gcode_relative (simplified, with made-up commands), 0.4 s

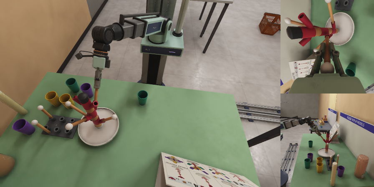R 728 -267 287, 64 -9 -77, -76 -24 -60, 13. Base. Camera 1118 -15 815, -57 -6 -82, -13 99 2

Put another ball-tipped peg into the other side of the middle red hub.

G91 G1 X13.7 Y-2.3 Z-16.6 A0.0 B0.0 C0.0 S0.0
